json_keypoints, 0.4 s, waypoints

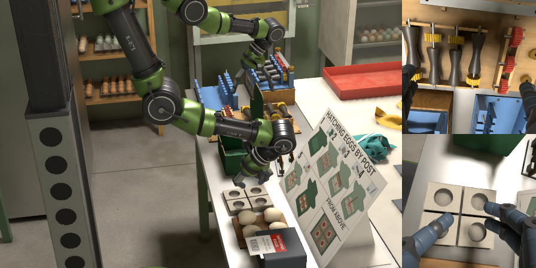R 450 -148 80, 2 52 -85, 96 23 17, 38, tips 0 -28 146, 12 27 146, -12 27 146. L 567 376 144, 0 0 -100, -100 0 0, 126, tips 0 75 145, 12 -74 147, -12 -74 147. Base. Camera 146 -1567 1051, 10 87 -48, 99 -13 -4
{"right": {"points": [446.9, -210.5, 181.8, 421.9, -154.5, 74.7, 477.6, -141.2, 84.4], "thumb": [0.0, -28.3, 145.7], "index": [11.5, 26.9, 146.2], "middle": [-11.5, 26.9, 146.2]}, "left": {"points": [567.2, 375.7, 264.1, 493.9, 375.8, 144.3, 640.0, 375.8, 143.9], "thumb": [0.0, 75.2, 145.4], "index": [11.5, -74.1, 146.5], "middle": [-11.5, -74.1, 146.5]}, "base": [0.0, 0.0, 0.000]}

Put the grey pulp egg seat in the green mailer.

{"right": {"points": [435.7, -178.0, 158.6, 410.4, -116.3, 54.6, 466.1, -102.6, 65.6], "thumb": [0.0, -27.7, 145.1], "index": [11.5, 27.1, 146.3], "middle": [-11.5, 27.1, 146.3]}, "left": {"points": [567.2, 374.7, 263.9, 493.9, 374.8, 144.1, 640.0, 374.8, 143.7]}}
